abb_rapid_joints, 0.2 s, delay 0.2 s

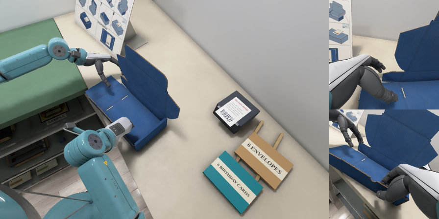R joints 48 18 -64 112 12 -88 80, 470 -3 53, 3 26 -97, 99 -11 0, 12, tips 15 32 124, 22 60 126, 5 59 126. L joints 48 35 -36 74 70 -48 35, 628 191 60, -1 -71 -70, -99 -11 12, 78, tips 15 0 125, 21 -93 126, 4 -93 125. Torso joints 286. Base. Camera 371 -274 644, 40 31 -86, 64 -76 2
T_ROB_R: MoveAbsJ [47.8,18.2,-64.3,111.9,11.9,-88.3,80.4], vmax, fine, tool0;
T_ROB_R: g_MoveTo 12.2;
T_ROB_R: Set_thumb [15.0,32.0,124.3];
T_ROB_R: Set_index [21.5,59.9,125.5];
T_ROB_R: Set_middle [4.6,58.5,125.8];
T_ROB_L: MoveAbsJ [47.7,34.6,-36.3,74.4,70.0,-48.2,34.7], vmax, fine, tool0;
T_ROB_L: g_MoveTo 77.9;
T_ROB_L: Set_thumb [14.7,-0.3,124.8];
T_ROB_L: Set_index [21.2,-93.2,125.8];
T_ROB_L: Set_middle [4.1,-93.0,125.4];
Set_torso [285.7];
Set_base [0.0,0.0,0.0];

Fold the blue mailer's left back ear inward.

T_ROB_R: MoveAbsJ [45.7,18.7,-66.4,108.5,9.3,-83.2,81.6], vmax, fine, tool0;
T_ROB_R: g_MoveTo 0.6;
T_ROB_R: Set_thumb [15.2,38.3,124.3];
T_ROB_R: Set_index [21.5,51.0,125.6];
T_ROB_R: Set_middle [4.6,50.7,125.8];
T_ROB_L: MoveAbsJ [47.7,34.6,-36.3,74.5,69.9,-48.3,34.8], vmax, fine, tool0;
T_ROB_L: Set_thumb [14.6,-0.4,124.8];
T_ROB_L: Set_index [21.1,-92.6,125.7];
T_ROB_L: Set_middle [4.1,-93.2,125.4];
